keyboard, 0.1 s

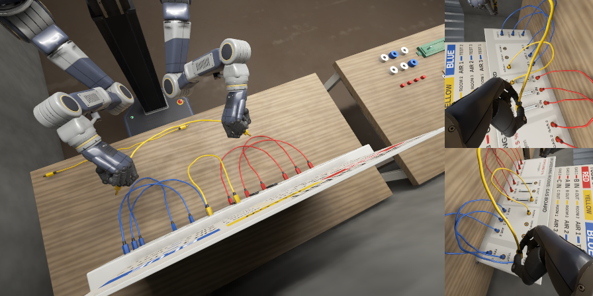R -234 611 72, -6 66 -75, 100 2 -7, 2, tips 18 35 107, 18 59 108, 7 45 63, -10 43 56, -22 42 51. L 126 611 247, 61 65 -45, 61 -2 80, 2, tips 19 -34 107, 18 -58 108, 7 -45 63, -10 -43 56, -22 -42 51. Base. Camera 868, 8 95 30, 100 -9 0

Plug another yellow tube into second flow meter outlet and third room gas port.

R> d16 s6 q4 x2 thumb -1 -2 2 index -1 2 3 L> d1 s16 e4 x2 index 0 -1 1
